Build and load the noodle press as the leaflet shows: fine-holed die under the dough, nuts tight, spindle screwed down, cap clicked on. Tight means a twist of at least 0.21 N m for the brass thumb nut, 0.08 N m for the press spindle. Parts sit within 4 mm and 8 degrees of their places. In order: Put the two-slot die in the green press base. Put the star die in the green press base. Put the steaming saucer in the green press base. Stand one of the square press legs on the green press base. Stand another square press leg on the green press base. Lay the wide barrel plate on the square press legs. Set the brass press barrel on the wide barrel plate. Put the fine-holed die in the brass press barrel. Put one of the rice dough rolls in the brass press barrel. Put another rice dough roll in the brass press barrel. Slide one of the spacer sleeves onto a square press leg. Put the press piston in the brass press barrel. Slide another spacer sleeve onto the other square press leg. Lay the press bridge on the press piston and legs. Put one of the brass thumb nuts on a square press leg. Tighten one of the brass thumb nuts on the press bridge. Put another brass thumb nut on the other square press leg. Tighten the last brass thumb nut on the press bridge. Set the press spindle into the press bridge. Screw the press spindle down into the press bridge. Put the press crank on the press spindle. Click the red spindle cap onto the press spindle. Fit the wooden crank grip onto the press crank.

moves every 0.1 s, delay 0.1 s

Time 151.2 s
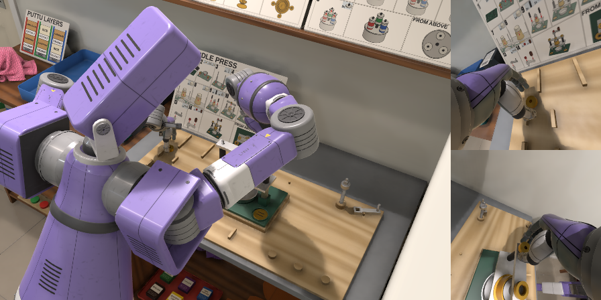C541 R534718493500600500564500423022t515528624i524564625m506566625r490543556e541657445 L455764563501600500487500401054t515488625i523419626m507419626r490459566e383686524

Rt501511497i499494498m500495499
R500499500500498500500t500503500i500498500m500499500e499493499
R500498500500491500500t500499500i500501500m500501500e497482498
R500498500500481500500t500499500i500502500m500502500
R500498500500465500500t500499500i500502500m500502500e507487485
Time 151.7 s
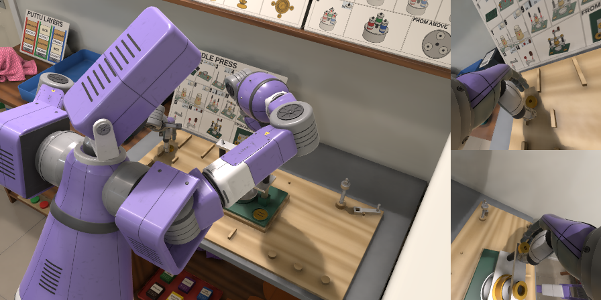C541 R534718493500600500568500427024t515526625i524565626m506566625r490543556e540654445 L455764563500600500487500401054t515488625i523419626m507419626r490459566e382686524

R500500500500449501500t500498500i500502500m500503500
R500500500500441501500i500502500m500501500e518489466
R500500500500440500500
R500499500501441500500i500502500r500499503e521497453
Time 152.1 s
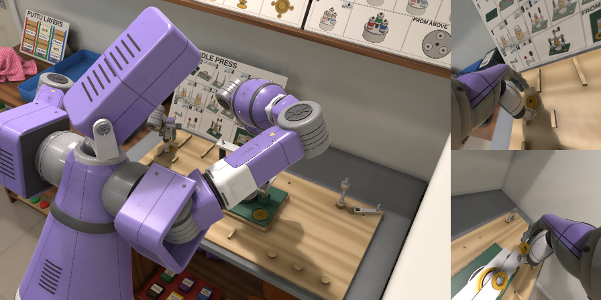C541 R534718493499600499599501483029t515524625i524567626m506569625r490543556e545649435 L455764563501600500487500401054t515488625i523419626m507419626r490459566e382686524

R500499500501441501500r500498505
R500500499500440501500m500501500r500497506e519508444
R500501499500440501500r500498506
R500500500501445501500i499500500r500499505
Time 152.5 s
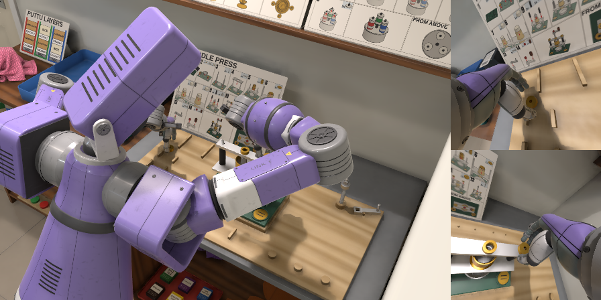C541 R534718493500600498577501564030t515524625i524569626m506569625r490541560e553650415 L455764563501600500487500401054t515488625i523419626m507419626r490459566e382686524

R500499500501450501500e507511465
R501499500501454501500r500500502 L500500500
R501499501501457501500
R501501501501461501500
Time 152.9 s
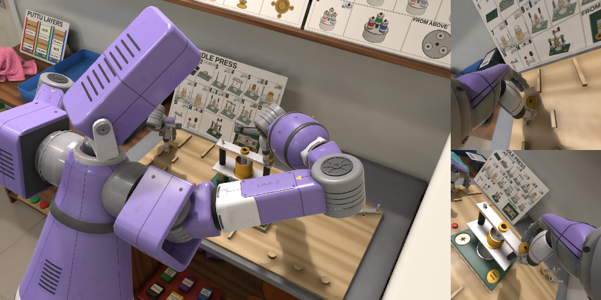C541 R533717493501600499512501599031t515524625i523569626m506570625r490540565e556654400 L455763563501600501487501401054t515488625i523419626m507419626r490459566e383686524

R501500501501463501500
R501500500500467501500
R501500500500476501500
hold
